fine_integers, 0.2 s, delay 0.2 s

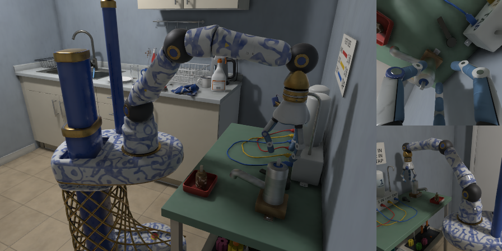R 526 -291 159, 0 0 -100, 95 -32 0, 56, tips 0 -36 147, 30 18 147, -31 18 147. Base. Camera 259 -934 501, -1 92 -39, 100 1 1
52564,-29100,15930,-25479,-18298,-4,5552,0,-3618,14720,2988,1804,14655,-3134,1811,14691,0,0,0

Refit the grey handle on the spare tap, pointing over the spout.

55508,-24969,11065,-22567,-21821,-100,5547,0,-3625,14715,3079,1810,14655,-3069,1794,14693,5,-19,-1
